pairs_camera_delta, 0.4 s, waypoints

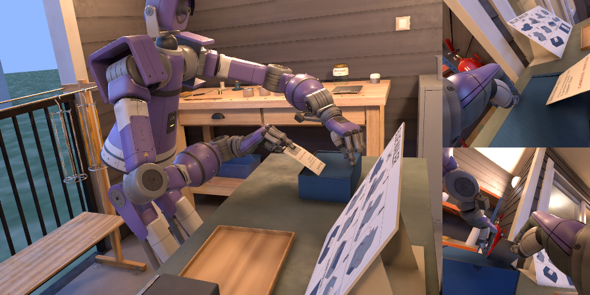R 195 1 1103, 86 42 -28, 16 -75 -64, 0, tips 15 39 124, 17 50 125, 6 45 65, -10 43 57. L 357 40 1082, 22 97 -7, -28 13 95, 0, tips 11 -46 122, 16 -53 126, 6 -43 72, -10 -41 64. Base. Camera 468, -11 -95 -28

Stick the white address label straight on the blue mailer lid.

R: position x=+7 y=-15 z=-6 thumb thumb_x=+1 thumb_y=+6 thumb_z=-2 index index_x=+0 index_y=-4 index_z=-1 middle middle_x=+0 middle_y=+0 middle_z=+0 ring ring_x=+0 ring_y=-1 ring_z=+1 | L: position x=+0 y=-17 z=-3 rotation rx=+0.3 ry=-0.1 rz=+0.1 thumb thumb_x=+3 thumb_y=+4 thumb_z=+1 index index_x=+1 index_y=+4 index_z=-1 middle middle_x=+0 middle_y=+0 middle_z=-5 ring ring_x=+0 ring_y=+0 ring_z=-5 | base forward=+0 left=+0 turn_left=+0.0
